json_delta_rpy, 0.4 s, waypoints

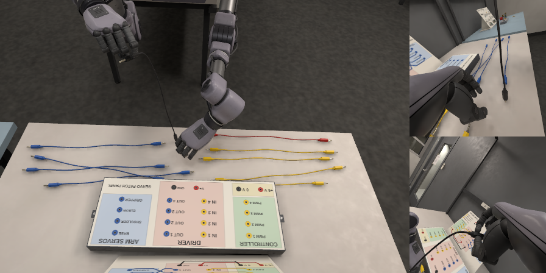R 711 -66 413, 40 35 -85, 69 50 53, 0, tips 15 35 108, 22 56 110, 5 45 62, -12 43 55, -28 40 51. L 698 64 60, -20 -21 -96, -67 74 -3, 31, tips 15 -24 124, 23 -70 126, 5 -70 125, -13 -70 122, -33 -71 109. Base. Camera 1261 97 839, -61 3 -79, -1 100 4

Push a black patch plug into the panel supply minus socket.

{"right": {"thumb": {"thumb_x": 5.0, "thumb_y": 16.9, "thumb_z": -8.4}, "index": {"index_x": -1.0, "index_y": -17.1, "index_z": -12.2}, "middle": {"middle_x": 0.0, "middle_y": 0.0, "middle_z": -0.1}, "ring": {"ring_x": 0.1, "ring_y": 0.0, "ring_z": -0.1}, "little": {"little_x": 0.2, "little_y": 0.1, "little_z": 0.0}}, "left": {"position": {"x": 0.4, "y": -0.2, "z": 0.0}, "grip": 0.32, "thumb": {"thumb_x": -0.1, "thumb_y": -0.2, "thumb_z": 0.0}, "index": {"index_x": 0.0, "index_y": 0.6, "index_z": 0.2}, "middle": {"middle_x": 0.0, "middle_y": 0.1, "middle_z": 0.0}, "ring": {"ring_x": -0.4, "ring_y": 0.1, "ring_z": 0.0}, "little": {"little_x": 0.0, "little_y": -0.1, "little_z": 0.0}}, "base": {"forward": 0.1, "left": 0.2, "turn_left": 0.0}}
